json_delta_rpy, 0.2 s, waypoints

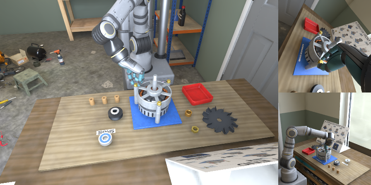R 420 -73 131, -1 -1 -100, 53 85 -2, 7, tips 13 25 105, 14 52 106, 6 38 53. Base. Camera 913 -127 527, -74 10 -67, 14 99 -1

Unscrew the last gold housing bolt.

{"arm": {"position": {"x": 0.0, "y": 0.5, "z": 1.9}, "rotation": {"roll": 0.2, "pitch": -0.3, "yaw": -38.0}, "grip": 0.18, "thumb": {"thumb_x": 0.6, "thumb_y": -5.5, "thumb_z": 0.0}, "index": {"index_x": 0.0, "index_y": 6.0, "index_z": 0.0}, "middle": {"middle_x": 0.0, "middle_y": -0.5, "middle_z": 3.0}}, "base": {"forward": 0.4, "left": -0.2, "turn_left": 0.0}}
